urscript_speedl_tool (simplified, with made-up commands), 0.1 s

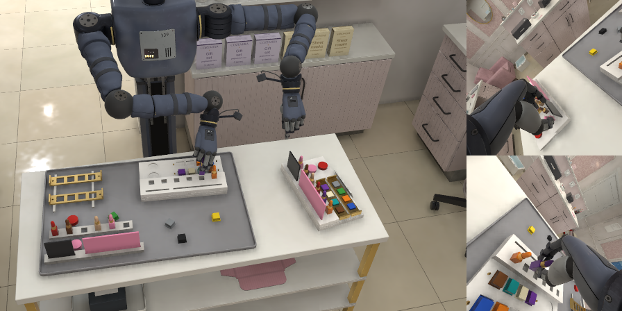R -38 1363 1305, -29 95 -15, 17 -10 -98, 13, tips 15 33 124, 24 60 126, 6 62 125, -10 43 56, -22 42 51. L 243 1270 1392, 0 100 -1, -12 1 99, 21, tips 15 -22 124, 15 -72 125, 6 -44 74, -10 -40 66, -21 -39 60. Base. Camera 1468, 3 71 70, 100 -5 0

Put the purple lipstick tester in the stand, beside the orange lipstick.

right: speedl(in_tool([0.025, -0.014, 0.082, -0.12, 0.11, 0.33]), a=5)
right: rq_move(255)
right: set_thumb([0.000, 0.000, 0.000])
right: set_index([0.000, 0.000, 0.000])
right: set_middle([0.000, 0.000, 0.000])
right: set_ring([0.000, 0.000, 0.000])
right: set_little([0.000, 0.000, 0.000])
left: speedl(in_tool([0.000, 0.000, 0.000, 0.00, 0.00, 0.00]), a=5)
left: rq_move(199)
left: set_thumb([0.000, 0.000, 0.000])
left: set_index([0.000, 0.000, 0.000])
left: set_middle([0.000, 0.000, 0.000])
left: set_ring([0.000, 0.000, 0.000])
left: set_little([0.000, 0.000, 0.000])
set_base([0.000, 0.000, 0.00])
